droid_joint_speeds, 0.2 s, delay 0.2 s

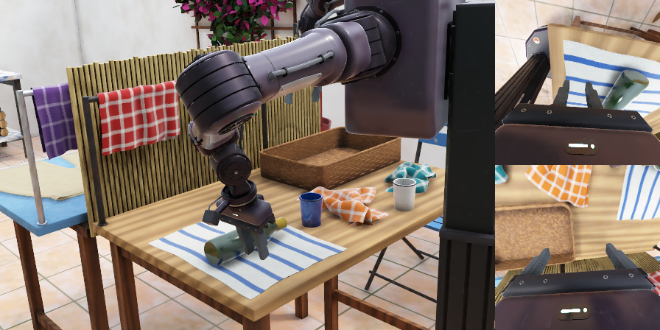R joints -12 116 12 122 -65 19 151, 418 -343 279, 15 8 -99, 27 95 12, 110. L joints 75 78 -108 131 -57 -10 31, 277 218 76, -6 -27 -96, 97 -24 1, 30. Torso joints 785. Camera -248 1131 583, 48 -83 -29, -87 -49 -5

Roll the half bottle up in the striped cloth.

[0.01, 0.00, 0.00, 0.01, 0.00, 0.00, 0.00, 0.00, -0.13, -0.49, -0.12, -0.11, -0.21, -0.62, 0.33, 0.73, 0.000]
